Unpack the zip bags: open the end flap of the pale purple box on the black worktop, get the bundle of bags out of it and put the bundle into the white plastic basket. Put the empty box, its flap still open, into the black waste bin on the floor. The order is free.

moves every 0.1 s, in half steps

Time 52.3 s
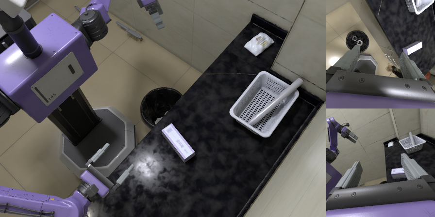C563 R453728324561507579577522440094e343691297 L484727462535590474508470405094e425730528

hold
R503484502495502497500 L506504487501504498500
R508460506489506492494 L519510467502508497494
R514426508480510486500 L536516442502516494500
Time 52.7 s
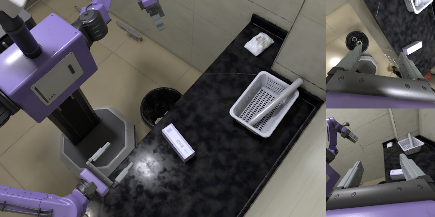C563 R453724325562509578576517437088e343690298 L486728459535590474505471405088e427730528

R520400509474512482497 L549522420503522492497
R524384512469514478500 L557526405502526490500
R524376514466516476497 L558530399502528490497
R525376513466518476500 L555532397502528490500
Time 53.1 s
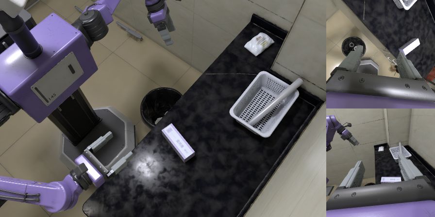C563 R457704327570514570571495430082e338681303 L496733443535589470489473405082e442728524

R524374514466518476496 L551534396504528488500
R526382516466518476500 L545540394504528488500
R526390516466518476497 L537546394504528488497
R528412519467520477500 L527552395504528488500
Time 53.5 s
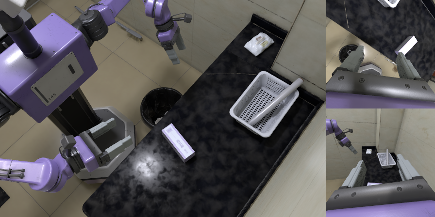C563 R462684329579517558561471426075e336672310 L503740425535588467471476407079e456725517

R528436522470524477500 L520556394504528488500
R531476529473528479500 L513560394504528488500
R535520534478532480497 L507564395504528488500
R534564536484532484500 L503566397505526489500
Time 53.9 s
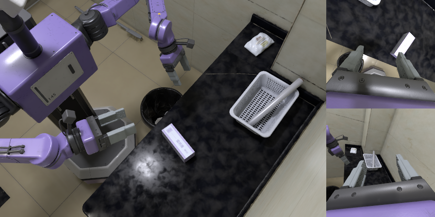C563 R467679334589515544546453424072e335668314 L505749409535586464457481412079e468722508

R529598535492530490500 L501568398505526489500
R523618530498526496500 L497568400504526491500
R516624523501522498500e543650401 L493568402504526491500
R513622519501520498500 L490568405504524491500
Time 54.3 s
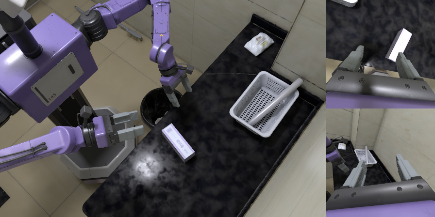C563 R472701340595512527530449419072e339686300 L505762390534586461441487420079e477720496

R512618521504520498500 L489568404504524491500
R513620524505520496500 L489570404504524491500e544518416
R514622525507520497500 L487572403504526491500e540524411
R514626525505518496500 L487574403505526489500
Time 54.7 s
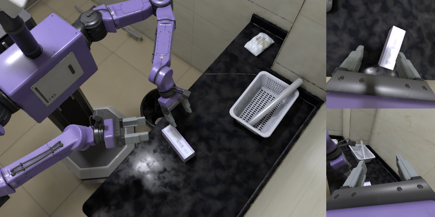C563 R475722344598510516519451415072e348709292 L502775373533585459429493430079e485722481

R513626526507518497500 L487572403505526489500
R510614524504516498500 L490566413504524491500
R508592520504514498500 L492552428503520492500e511526435
R505562513501510498500 L494536452
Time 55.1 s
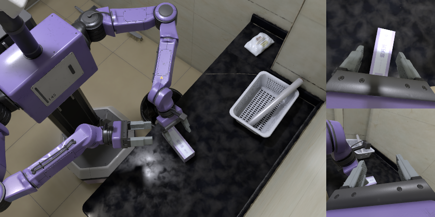C563 R476739348599509508511453412072e356725292 L501785360532585457421499439079e489726466

R503534510 L496518475500506497500
hold
hold
hold
hold
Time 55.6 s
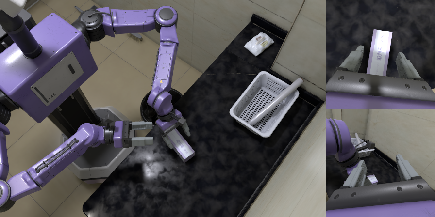C563 R477743349599508506509453412072e358729293 L500787357532584456419500441079e489728463

L509526487500500500497
L517550473500500500496
L525570461500500500497
L528572461500500500497
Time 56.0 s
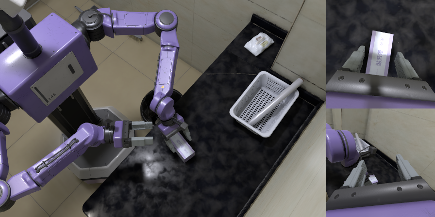C563 R477743349599508506509453412072e358728293 L502793353531584457419500441073e489730459

L523560470e497530466
L515544479
L508524489
hold
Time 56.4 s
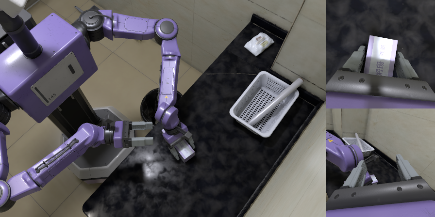C563 R477743349599509506509453412072e358728293 L506802348531584457419500441072e489734453

hold
L500500500500500500496
hold
L500500500500500500496
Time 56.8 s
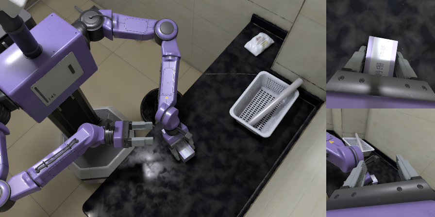C563 R477743349599508506509453412072e358728293 L506803348531584457419500441068e489734453

hold
L500498500500500500496
hold
L500498500500500500496
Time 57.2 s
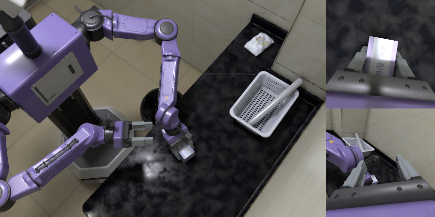C563 R477743349599508506509453412072e358728293 L506802348531584457419500441061e489734453

L500500500
L500500500500500500496
hold
L500500500500500500496
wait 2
L500474500
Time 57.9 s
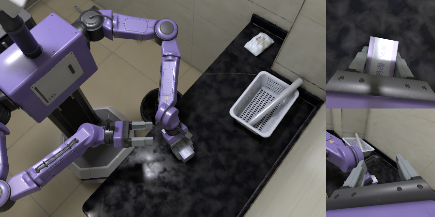C563 R477743349599508506509453412072e358728293 L506802348531584457419500441057e489734453

L500444500500498500500
L510410500498492503500e505464511
L519394501494484508500e504464512
L535394502491474513500e502468514
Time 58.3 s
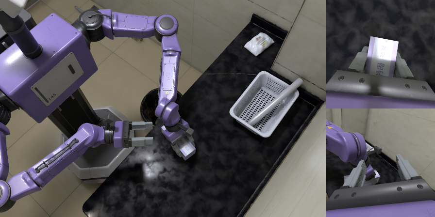C563 R477743349599508506509453412072e358729293 L507790348532584457422498438057e489729455

L542406503487468518500
L548422504486464520500
L548430504486462520500
L547434503489462519500
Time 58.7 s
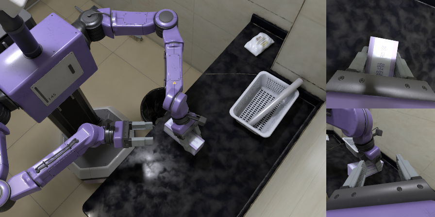C563 R477743349599509506509453412072e358728293 L515775349531584457437484424057e490724456

L542438503488462521500
L538440502486462520500
L535444502486462520500e500488497
L531450505487462518500e499486494
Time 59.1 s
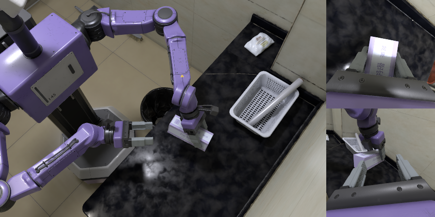C563 R477743349599508506509453412072e358728293 L522765349531585457459472414057e490720455

R503500500 L527454504486462520500e499486494
R514502500 L522458503486462520500e499484494
R528500502 L519460501488462521500
R541502504 L517462500488462521500
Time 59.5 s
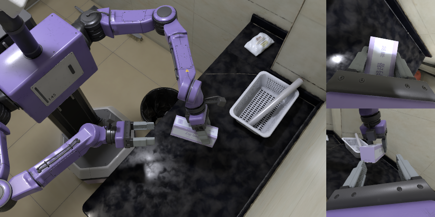C563 R479743349599508506509453412072e360729293 L526757350530585458483461409057e489718454

R547504503 L514466500487464518500
R543504501 L513472502489470516500
R533504501 L509478501492476511500
R519502501 L504488501494486508500
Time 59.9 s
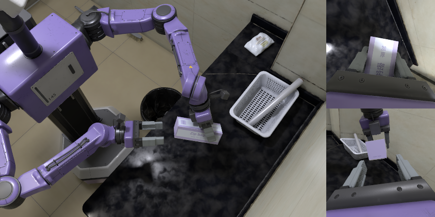C563 R487744349599509506509453412072e366729295 L529752350530586458505454411057e489715453

R509500501 L500494500
hold
hold
hold
R512502501500500500497
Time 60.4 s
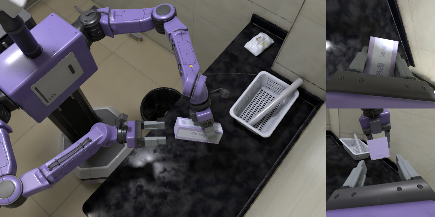C563 R488744349599509506509453412072e367729296 L529751350529586457509453412057e489715453

R527504504501500498496
R541508504
R545510505501500498497
R541508504
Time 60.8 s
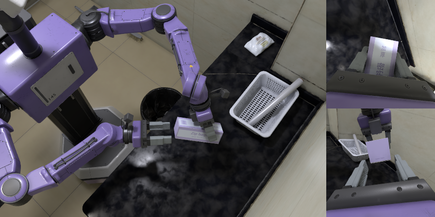C563 R493745350600508506509453412065e371731298 L529751350530586457508453412057e489715453

R530506502
R518502503
hold
hold
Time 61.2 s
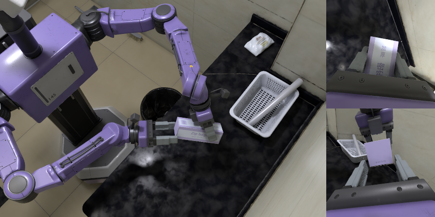C563 R498746350600508506509454412065e374731300 L529751350530586457508453412057e489715453

R498500499498500499497
R498500499498500499496
hold
R500500500500500500497
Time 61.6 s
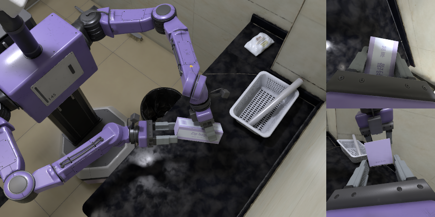C563 R498746350600507506508453412061e374732300 L529751350529586457508453412057e489715453

hold
R500500500500500500497
hold
R499500502500500500497
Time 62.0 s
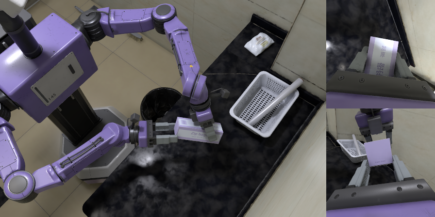C563 R498746350600507506508453412055e374732300 L529751350530586457508453412057e489715453

hold
R499500502
hold
R497498500
R494498501
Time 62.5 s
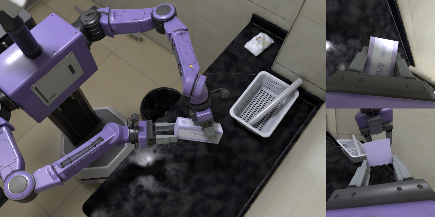C563 R498746350600507505508453412054e374732300 L529751350529586457508453412057e489715453

R490496500
R486494502
R481490503499502504500
R477488506499506509500 L502500501502498501500
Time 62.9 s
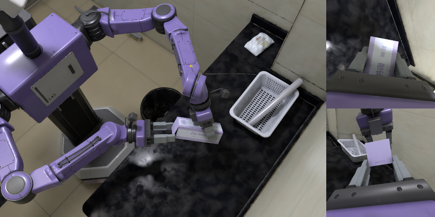C563 R496745350600508505508453412054e373730299 L529751350529585457508453412057e489715453

R473480508499508516500
R469474510498510520500
R470466515497512525500
R472460519496514527500
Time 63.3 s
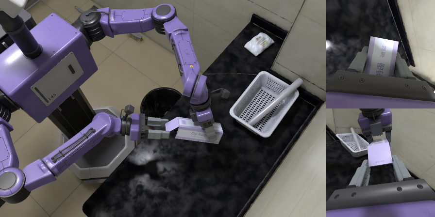C563 R490741352598521498508454412054e373719299 L529751350529586457508453412057e489715453

R481454523495516528500
R491452528497516529500
R502452528497516529500
R512452528497516529500
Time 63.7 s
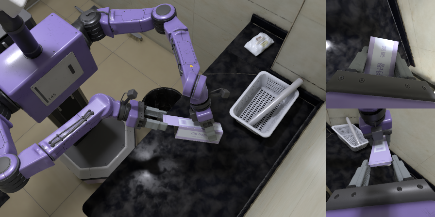C563 R489734356593536489508454412054e377704304 L529751350529586458509454412057e489715453

R522456528497514529500
R529460525497514529500
R531470522497512525500
R532476517498510520500
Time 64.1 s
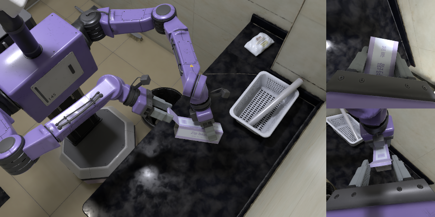C563 R494727360583552480508453412054e384694315 L529751350529586458508454412057e489714453

R525484513499508516500
R521490508499506512514
hold
hold
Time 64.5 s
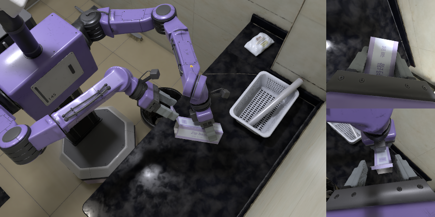C563 R497725362579557477508453412068e389691322 L529751350529586458509454412057e489715453

hold
R497498500500500500504
R484486506
R467474509500500500504
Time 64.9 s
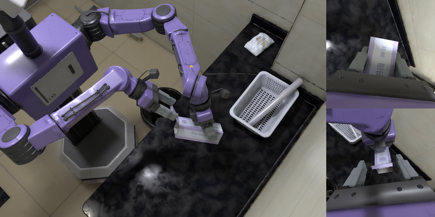C563 R496724362578557477508453412076e388691322 L529751350529586458509454412057e489714453

R455466512
R452466513
R464474509
hold
